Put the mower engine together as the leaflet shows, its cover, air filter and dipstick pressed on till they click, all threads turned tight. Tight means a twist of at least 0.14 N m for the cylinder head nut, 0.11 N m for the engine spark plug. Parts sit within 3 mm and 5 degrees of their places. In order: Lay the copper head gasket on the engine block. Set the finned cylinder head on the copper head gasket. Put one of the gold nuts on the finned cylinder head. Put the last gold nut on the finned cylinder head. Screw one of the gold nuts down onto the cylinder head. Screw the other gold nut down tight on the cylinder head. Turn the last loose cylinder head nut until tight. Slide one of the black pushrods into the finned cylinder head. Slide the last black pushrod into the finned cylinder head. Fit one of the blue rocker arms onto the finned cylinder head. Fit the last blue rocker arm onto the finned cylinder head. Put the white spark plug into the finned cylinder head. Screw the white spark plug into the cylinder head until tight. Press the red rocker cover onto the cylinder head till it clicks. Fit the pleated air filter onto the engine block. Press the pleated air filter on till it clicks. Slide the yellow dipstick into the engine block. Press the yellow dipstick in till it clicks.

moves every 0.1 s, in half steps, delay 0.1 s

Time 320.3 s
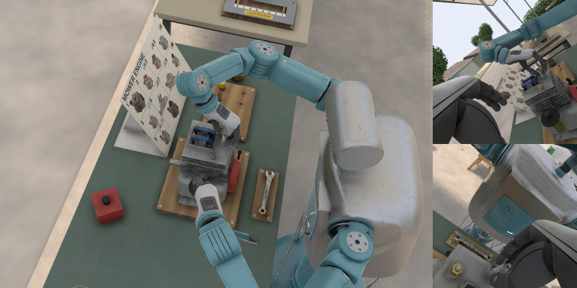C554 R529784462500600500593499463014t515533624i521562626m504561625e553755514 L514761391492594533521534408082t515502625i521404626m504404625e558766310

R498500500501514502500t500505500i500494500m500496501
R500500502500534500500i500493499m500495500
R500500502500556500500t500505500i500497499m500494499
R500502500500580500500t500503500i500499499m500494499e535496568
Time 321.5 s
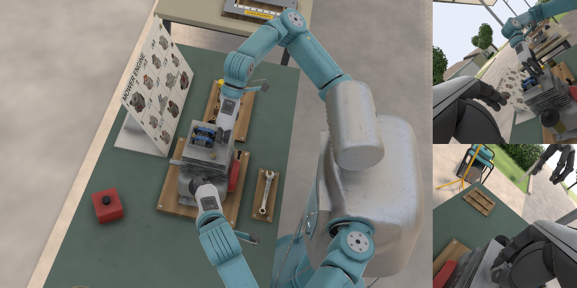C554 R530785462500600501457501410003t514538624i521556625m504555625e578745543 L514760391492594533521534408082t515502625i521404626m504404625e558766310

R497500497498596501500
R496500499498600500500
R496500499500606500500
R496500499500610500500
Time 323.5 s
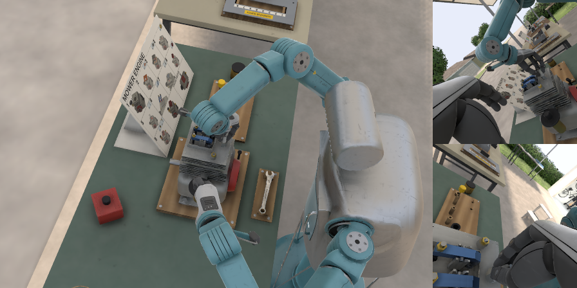C554 R528785462500600500567500574001t518540624i521553625m504557625e567720482 L513760391492594533521534408082t515502625i521404626m504404625e558766310

hold
Rt498508498i500497499
R500500498500498500500t499505499i500498500m501497499
R500500498500494500500t500501500i499500500m501500500
R500502498500480500500t500499500i500501500m500501500e500500510
R502502499500460500500t500498499i500502499m500502499e494504527
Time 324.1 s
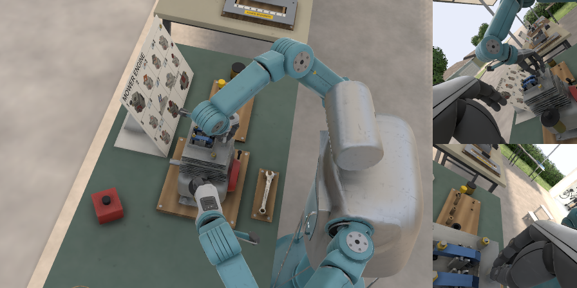C554 R529785462500600500566500575002t518539624i521554625m504557626e568720482 L514761391492594533521534408082t515502625i521404626m504404625e558766310

R502502499500436500500t499498499m500502499e492506543
R500500498500410500500t499497500i500503500m500503500
R500498498500394500500t499496500i500504500m500503500
R502498499500390500500
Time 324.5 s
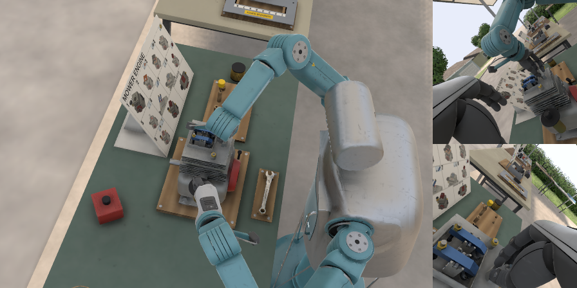C554 R529785462500600500525500597007t518536624i521556625m504560625e567720489 L513761391492594533521534408082t515502625i521404626m504404625e558766310

R500500498500390500500t499499500i500503500
R500500498500390500500t498499500i500502501
R502498500500390500500e528502589
R502500500500390500500
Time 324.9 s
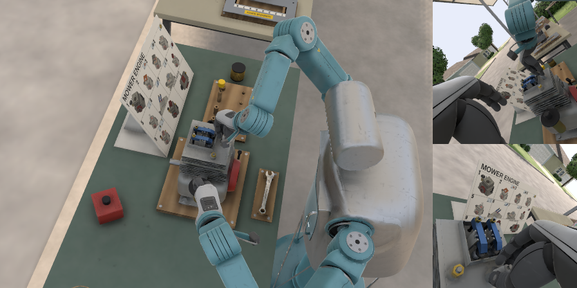C554 R529785461500600500445499584013t517533624i521560625m504562625e572717504 L513761391492594533521534409082t515502625i521404626m504404625e558766310

R502500500500390498500
R502500500500392498500m500499500e524546606
R501500502500392500500
R503500503500390500500e523570594
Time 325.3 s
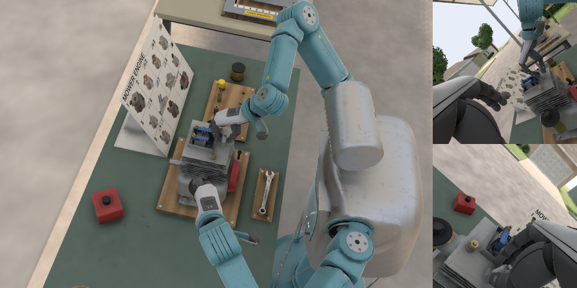C554 R529785461500600501401500517013t516533624i521561626m504562625e578724526 L513761391492594533521534409082t515502625i521404626m504404625e558766310

R501502502500392498500
R500502502500400498500e506562551
R500500502500406500500t499499500e499550531
R500500502500406500500
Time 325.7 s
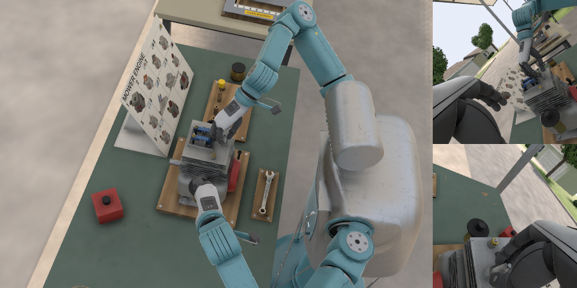C554 R530785462500600501419500441013t516533624i521561626m504561625e581738542 L513761391492594533521534408082t515502625i521404626m504404625e558766310

R500500502500404500500
R500502502500398500500e453548481
R500502502500392500500
R498500501500390500500
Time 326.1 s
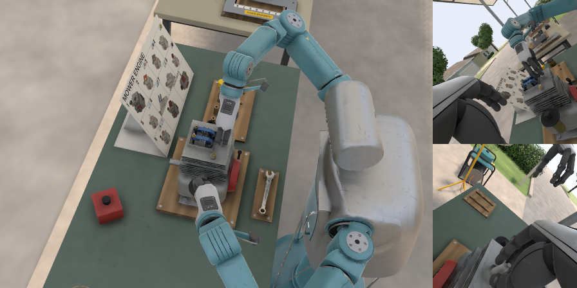C554 R530785462500600500478500403014t515532624i521561626m504561625e575749542 L513761391492594533521534408082t515502625i521404626m504404625e558766310

R498500501502388500500e433518429
R498500500502388500500
R500500500502390500500e440504408
R500502500502404500500
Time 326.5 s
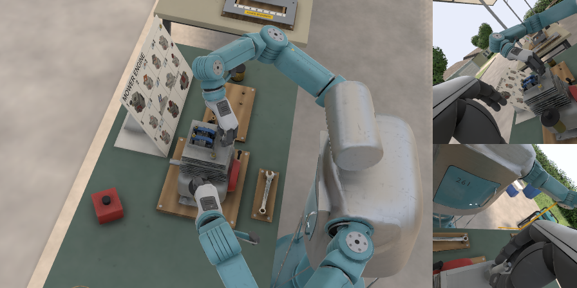C554 R529785462500600500557500418014t515532624i521561626m504561625e561755528 L513761391492594533521534408082t515502625i521404626m504404625e558766310

R498500500502424500500
R498500500504452501500
hold
hold
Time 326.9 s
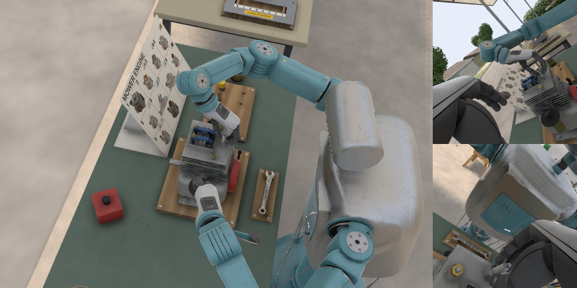C554 R529785462500600500592499461014t515532624i521561626m504561625e553755514 L513761391492594533521534408082t515502625i521404626m504404625e558766310

R500500500500506500500i500498500m500499500
R500500500500514500500t500504500i500494500m500495500e509492514
R500500500500532500500
R502500500500554502500i500499500m500495500
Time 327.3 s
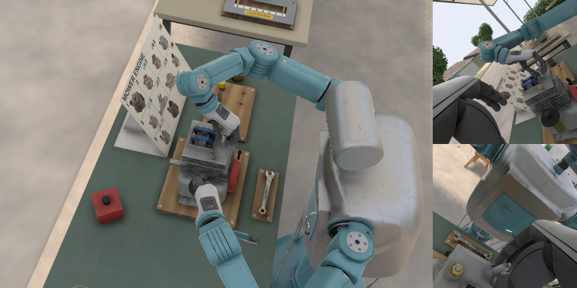C554 R529785462500600500591500458011t515533624i521559626m504560625e554755515 L513761391492594533521534408082t515502625i521404626m504404625e558766310

R502502500500580502500t500503500m500495500
R500500500500600500500t500503500m500495500e552490584
R500500500500610500500t500501500i499496499m500499499
R502500500498612500500t501504499i499492498m500499499
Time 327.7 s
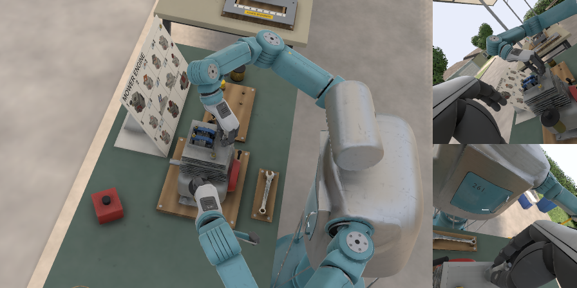C554 R529785462500600501555501416005t515536624i522559626m504554626e561754528 L513761391492594533521534408082t515502625i521404626m504404625e558766310

R502500500498612501500t501509497i499490497m500498498e569472566
R500500500498610501500t502511496 Le498504501
R499500498498604501500m501496498
R499498498498600500500e550432506
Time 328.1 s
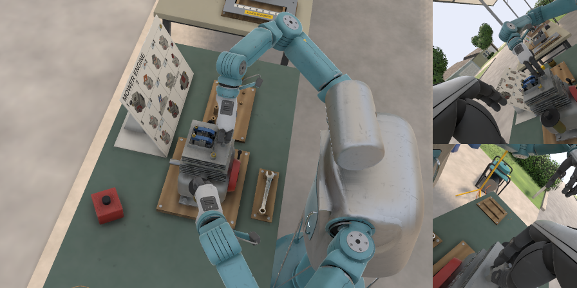C554 R530785462500600501476501403003t515537624i521556626m504555625e575748542 L514760391492594533521534409082t515502625i521404626m504404625e558766310

R499498498500598500500
R499498498500596502500m500497499
R498498500498598501500
R498500500498606500500
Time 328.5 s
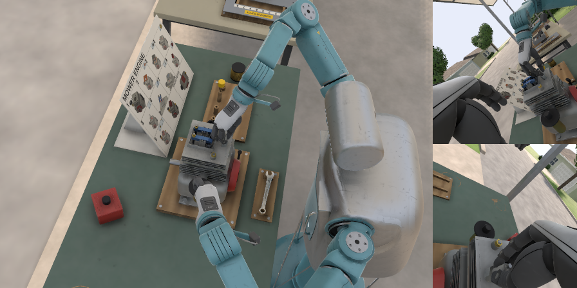C554 R530785461500600501417500444003t515536624i521555626m504554625e583733540 L514761391492594533521534409082t515502625i521404626m504404625e558766310

R496500499500610500500
R496498499500612500500e464456407
R496498499500612502500
R496500499500610502500
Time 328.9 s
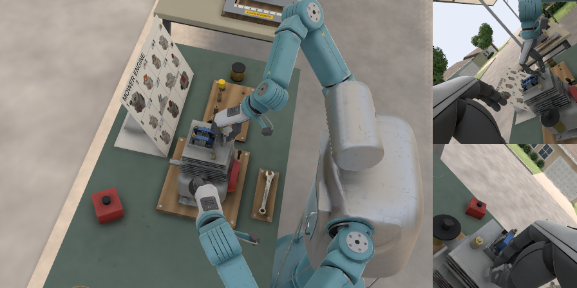C554 R530785461500600500402500521003t515536624i521555625m504554625e579721524 L514761391492594533521534408082t515502625i521404626m504404625e558766310

R498498500500612500500
R498500500500612500500
R498500501500610500500
R498500501500610500500
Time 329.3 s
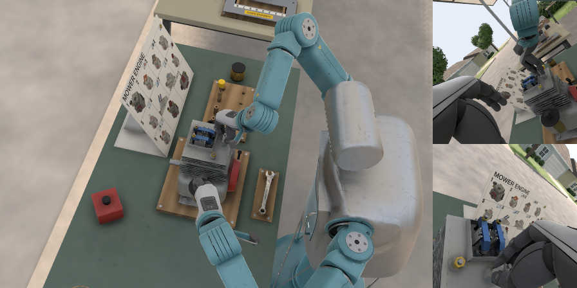C554 R529785461500600501450500586003t514536624i521555625m504554625e572717503 L514761391492594533521534408082t515502625i521404626m504404625e558766310

R498500501498612500500
R498500501498612501500
R498500501500600500500e486514462
R500500500500582500500e508492448
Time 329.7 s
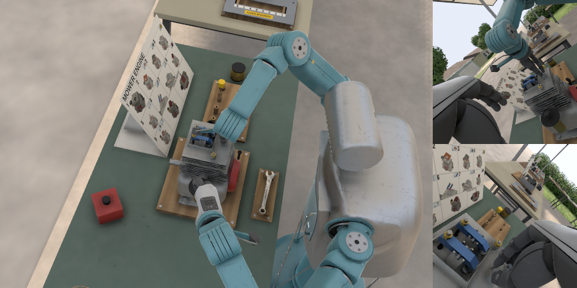C554 R529785462500600500529500596003t514536624i521555625m504554625e566722490 L514761391492594533521534408082t515502625i521404626m504404625e558766310

R498500500498556501500e520482451
R498498500498526501500
hold
hold
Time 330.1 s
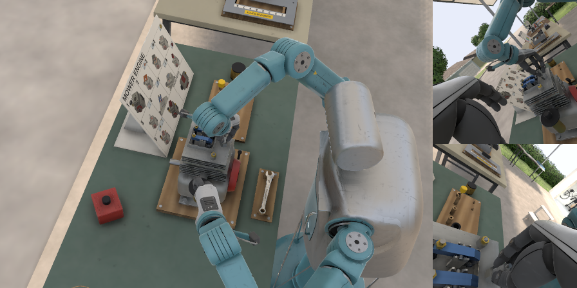C554 R529785462500600501567500575003t514537624i521555625m504555626e568720482 L514761391492594533521534408082t515502625i521404626m504404625e558766310

R498500500498496500500t502506499i500497499m500498499
R498500500498490500500t500501500i500499500m500499500
R500500500500470500500t500499500i500501500m500501500e495502521
R500500500500446500500t500498500i500501500m500502500e488508540
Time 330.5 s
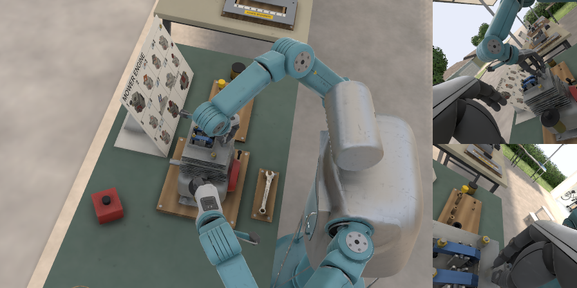C554 R529785462500600500564500577004t514536624i521556626m504555626e568720482 L514760391492594533521534408082t515502625i521404626m504404625e558766310

R498500500500420500500t500498500i500502500m500503500e497502547
R499500498500400500500t500497500i500502500m500503500
R500500498500392500500t500497500i500503500m500503500
R502500499500390500500t500499500
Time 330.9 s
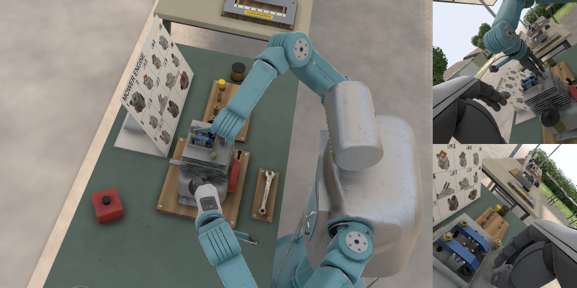C554 R529785462500600500513500599009t514534624i521558626m504558626e568720491 L513761391492594533521534408082t515502625i521404626m504404625e558766310

R502500499500390500500i500502500m500503500
R502500500500390500500t501501500e513514593
R502498500500390500500t501500500
R502500500500390500500
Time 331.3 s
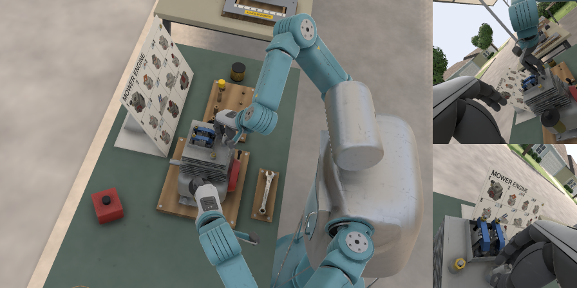C554 R529785461500600500435500576013t514533624i521561626m504561626e572719507 L514761391492594533521534409082t515502625i521404626m504404625e558766310

R502500500500390500500m500500499
R501500502500392498500e529554603
R501500502500392498500
R501500502500390500500
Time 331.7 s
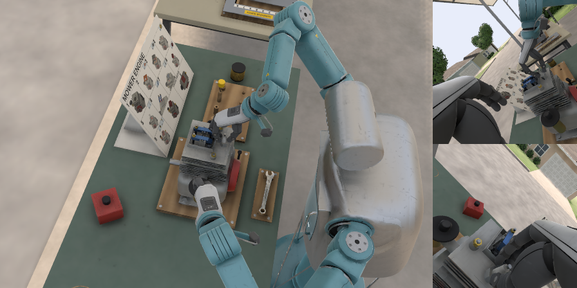C554 R530785461500600500400500504013t515533624i521561626m504562625e577728530 L514761391492594533521534409082t515502625i521404626m504404625e558766310

R500502502500394500500e513566559
R500502502500398500500
R500500502500398500500e472588522
R497500503500396498500
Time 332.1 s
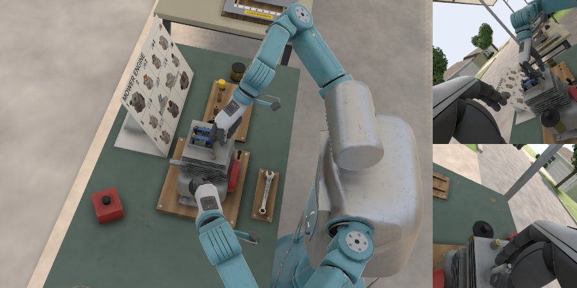C554 R530785461500600501427500432014t515533624i521561626m504562625e579742543 L514760391492594533521534409082t515502625i521404626m504404625e558766310

R497502503500392498500
R500500500500388500500
R500502500500388500500
R498502501502388500500e435516425
